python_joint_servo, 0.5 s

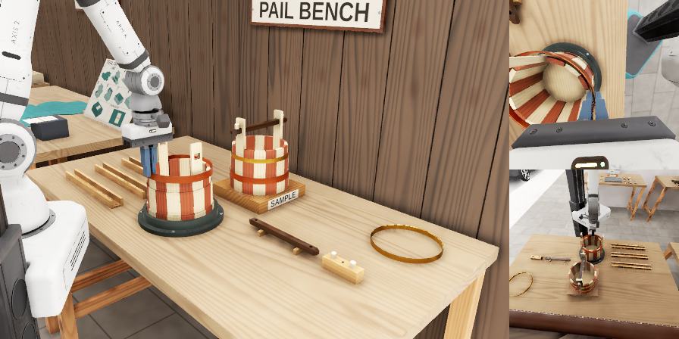R joints 50 12 138 1 31 -85, 278 -254 156, -1 2 -100, -57 82 2, 4. Torso joints 506. Base. Camera -790 -354 547, 93 -14 -35, -15 -99 1
arm.servo_j([0.865, 0.209, 2.406, 0.011, 0.544, -1.475])
arm.gripper.move(0.004)
torso.move(0.506)
base.move(0.000, 0.000, 0.000)

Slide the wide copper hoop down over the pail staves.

arm.servo_j([0.864, 0.204, 2.407, 0.010, 0.544, -1.474])
arm.gripper.move(0.015)
